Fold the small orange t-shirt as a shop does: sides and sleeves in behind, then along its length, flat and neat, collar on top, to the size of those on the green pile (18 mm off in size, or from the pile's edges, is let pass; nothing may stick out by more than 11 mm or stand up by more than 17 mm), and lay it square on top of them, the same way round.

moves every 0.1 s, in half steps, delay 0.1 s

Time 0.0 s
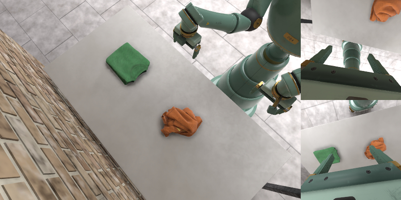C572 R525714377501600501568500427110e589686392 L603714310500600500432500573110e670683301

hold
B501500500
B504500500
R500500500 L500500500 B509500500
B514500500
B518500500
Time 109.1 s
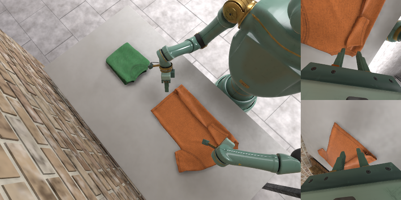C572 R504775351504587451508549587035e552760418 L574775271524594524562466571035e632711252

R492448490506526490500e446474506 L502452498495486516500
R495450488508526488503e444468506 L504452498495486516503
R494452490508528488500 L504452498495486516500
R496452490508528490504 L506454496495486516504
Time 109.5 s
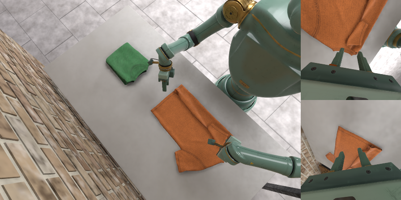C572 R502764348502589455528543586042e541754419 L574765271511597521558477578042e639706248

R501452488506526490500 L510454498495486516500
R503454488506526490503 L512454499495486516503
R505458488506526490500 L512456499495488516500
R505464488506524490500e458460494 L512462499495488514500
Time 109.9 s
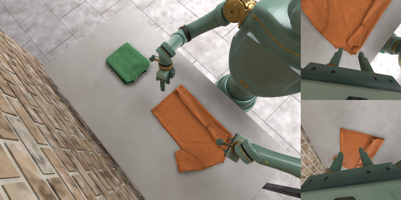C572 R502755346499592460547535581049e529745420 L575755270497598517551487585049e648702245

R506472490504518492500e468470493 L510470500498490510500
R504480494504512494500e478478495 L508478500500494508500
R504488498e488486497 L506488500500498504500
Re496494500
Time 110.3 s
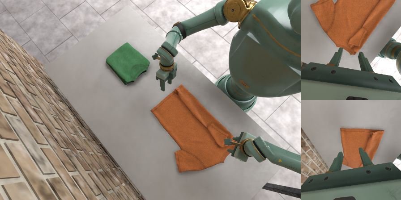C572 R503749344499593464560529574049e522739420 L578749270487598514546493588049e654699244

hold
R500500500
R498502498 L500502502
R494510494502502500500 L502510508498502500500
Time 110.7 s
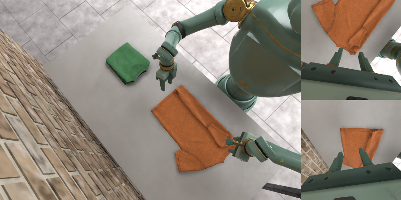C572 R503748344499593465560529574049e521738420 L578748270487598514546493588049e655699243

R489520488506506500500 L503522516494504500497
R483532479510508498500 L505534524490506502500
R477540473514508499497 L505542530488506501497
R475544471514508499500 L505546532488506501500
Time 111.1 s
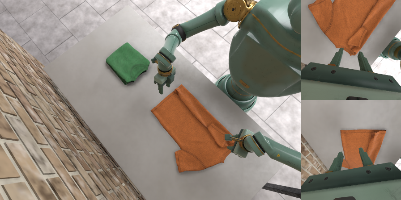C572 R500753340499595470564524573048e521739416 L579754274487599510549498587045e654701244

R473544469514510499500e506510446 L505548532488508499500
R475544471514510499500e510510444 L507548532488508499500
R475544471514510501497 L507546532488508501496
R475544471514510501500 L507546532488508501500e485536513
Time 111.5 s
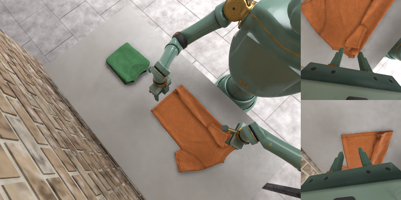C572 R494763334499598480569515571043e522740405 L579764280487599502553505584041e651707246

R475544469514510499500 L507546534488508501500
R473544469514508499500 L505546532486508501500
R475544471514508501500 L505546530486508501496
R477540473514508501500 L507542530488506499500
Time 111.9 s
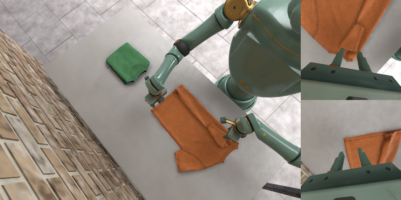C572 R489773328500600491573506568043e524739394 L580774287486599493558514580037e647714248

R479534475512508501497 L505536526490506500500
R483526481508506500500 L503530520492506502500
R489518488506504502500 L503522514494504502500
R494508494 L504510510
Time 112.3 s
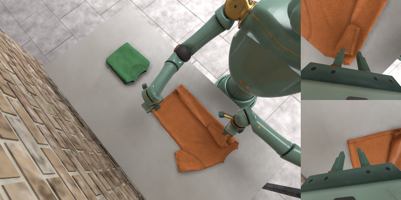C572 R485780323500600499576500565040e524736384 L581781292485598487561519576037e644719252

R498502498
hold
hold
L500506500
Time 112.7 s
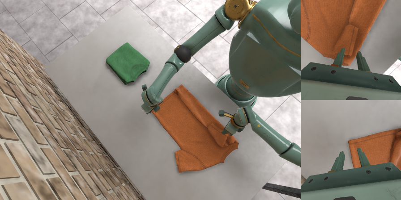C572 R485781323500600500577500564040e524735382 L581782292485598486562520576037e643720252

L500514498
L502522500
L502526500500500500497
L500530498500500500497
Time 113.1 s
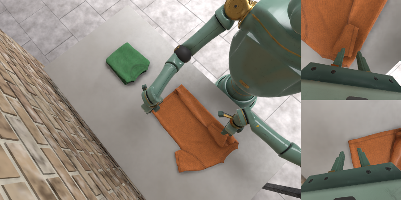C572 R485781323499600500577500564040e524735383 L581785292485598486562520576037e644722253

L500530498
L500528500
L500524500
L500518500
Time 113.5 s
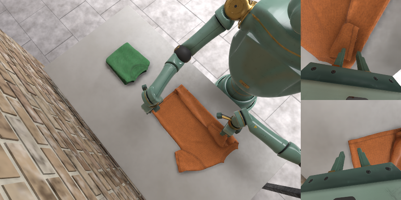C572 R485781323499600500577500564040e524735383 L581792292486598486562520576034e644725254

L500512500
hold
hold
hold
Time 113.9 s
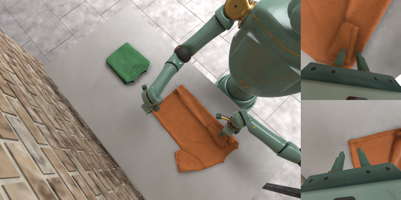C572 R485781323499600500577500564040e524735383 L581794292485598486562520576034e645726255

hold
L502500500500500500483
hold
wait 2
L500498500500500500492
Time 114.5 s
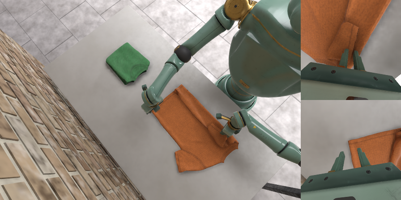C572 R485781323499600500577500564040e524735383 L581794292485598486562520576017e645727255

L500498500500500500492
L500498500500500500495
hold
hold
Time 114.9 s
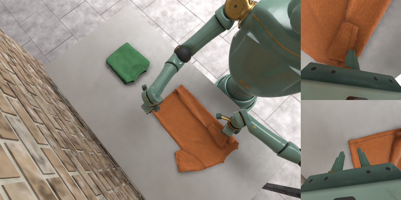C572 R485781323499600500577500564040e524735383 L581794292486598486562520576000e645726255

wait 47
L502494500504500496507
L502488500508500490511
L500486500513500487500
L500486500515500483527
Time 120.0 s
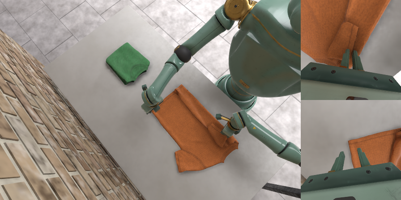C572 R485781323499600500577500564040e524735383 L582793292489599489562516577011e644725254

L500490498515500485500
L498494496510500488500
L500502498506500492500
L500508500
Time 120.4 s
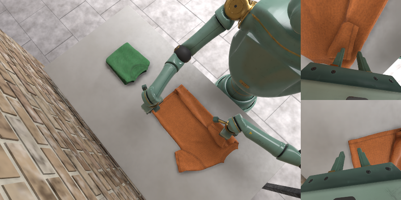C572 R485781323499600500577500564040e524735383 L581791291499600498563502578038e642723254

L502516500
L502518500
L502518500
L500514500
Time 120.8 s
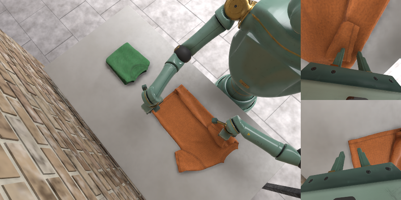C572 R485781323499600500577500564040e524735383 L581794291501600500563500577038e642724255

hold
hold
hold
L500502500
hold
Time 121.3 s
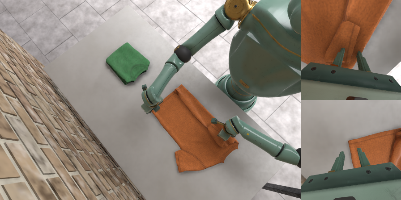C572 R485781323499600500577500564040e524735383 L581796291501600500563500578038e642725255

L500504502
hold
L502502500
hold
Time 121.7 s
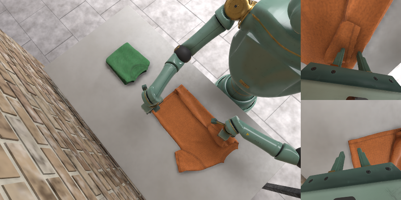C572 R485781323499600500577500564040e524735383 L581796291500600500563500578038e642725255

hold
hold
L500500500500500500490
L500500500500500500490
L500500502500500500490
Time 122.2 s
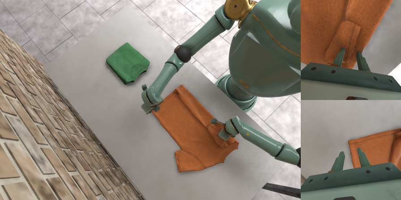C572 R485781323499600500577500564040e524735383 L581796291500600499563500578028e642725255

hold
L502500502500500500497
L502500500
hold
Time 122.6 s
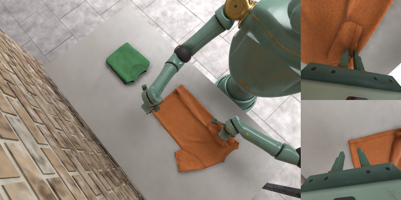C572 R485781323499600500577500564040e524735383 L581796291500600499563500578015e642725255

hold
L500498500
L500494500
L500492500
L502490500
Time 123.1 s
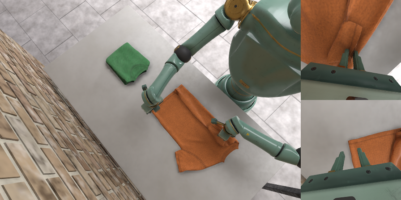C572 R485781323499600500577500564040e524735383 L581796291500600499563500578015e642725255

L502490502
L500492502
L500494500
hold
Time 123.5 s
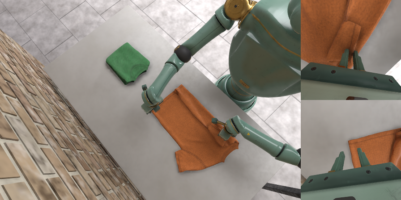C572 R485781323499600500577500564040e524735383 L581794291500600499563500577015e642724255

hold
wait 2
L500498500500500500492
L500498500500500500492
L500496500500500500495
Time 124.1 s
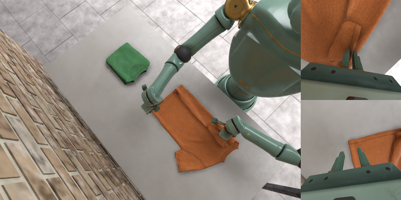C572 R485781323499600500577500564040e524735383 L581794291500600500563500578005e642724255

L500496500
hold
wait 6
L498494500500502500500
L494488498500504500500
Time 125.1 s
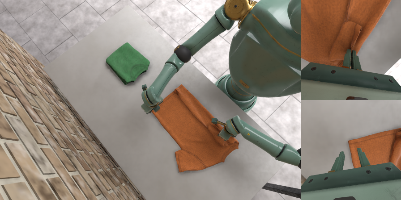C572 R485781323499600500577500564040e524735383 L581793291500600500563500578004e642724254

L490484496500508500500
L490482494500510500500
L490480494500510500500
L490482494500508502500
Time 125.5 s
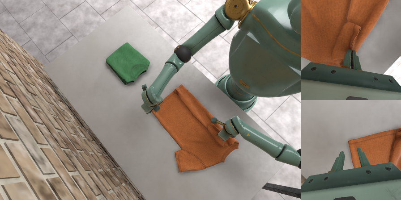C572 R485781323499600500577500564040e524735383 L579791290501600500567500574004e640722254

L490486498500506500500
L494490498500504500500
hold
L500496500500502500500
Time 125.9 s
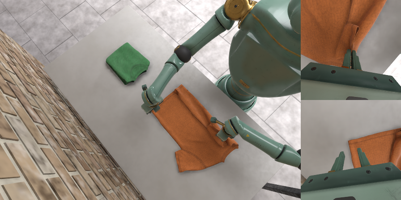C572 R485781323499600500577500564040e524735383 L578788289500600500570500571004e639720253

L500498500
hold
hold
hold
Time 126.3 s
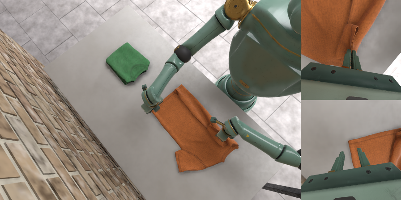C572 R485781323499600500577500564040e524735383 L577787289500600500571500570004e639720253

hold
L500504502
L500508502
L502510500
L502508500
L500508500
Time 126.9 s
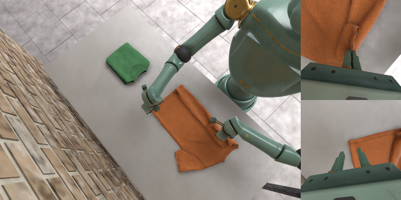C572 R485781323499600500577500564040e524735383 L577789289501600500571500570004e639721254

L500508500
L500506500
hold
hold
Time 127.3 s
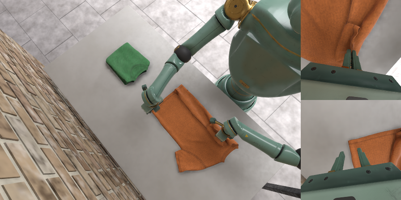C572 R485781323499600500577500564040e524735383 L577791289501600500571500570004e639722254

hold
L502500500500500500514
hold
hold
L500498502
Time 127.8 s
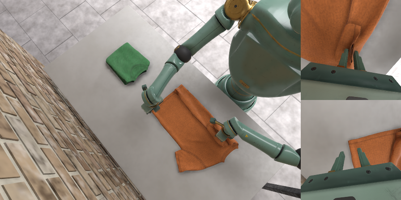C572 R485781323499600500577500564040e524735383 L577791289501600500571500570018e639722254

hold
hold
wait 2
L502494498500500502503
L506492496
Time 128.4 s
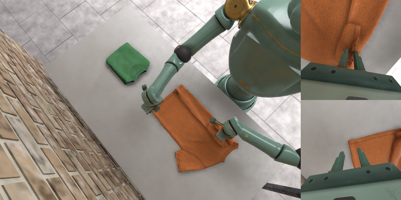C572 R485781323499600500577500564040e524735383 L577791289501600500571500570018e639722254

L510492494
L512494495
L514496495
L516498493
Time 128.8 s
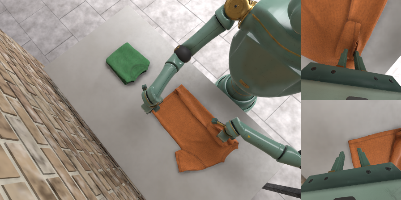C572 R485781323499600500577500564040e524735383 L579789288500600500571500570021e641721253

L514500495
L510500496
hold
hold
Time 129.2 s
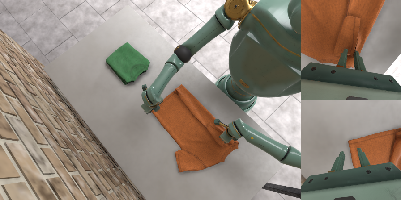C572 R485781323499600500577500564040e524735383 L582789287500600500571500570021e644721252

hold
L502500500500500498497
L500502500
L500504500500500500495
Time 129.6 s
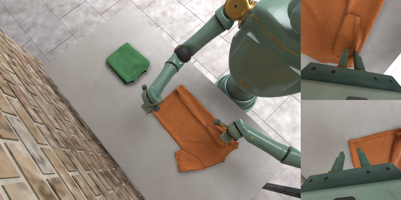C572 R485781323499600500577500564040e524735383 L582789286500600500571500570018e644721252

L498504500500500502489
L498502498
L498500496500500500495
L498500498
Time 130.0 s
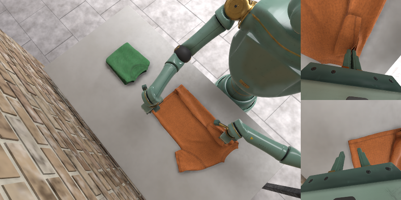C572 R485781323499600500577500564040e524735383 L582790286500600500571500570002e644721252

L496498498
hold
hold
L502500500
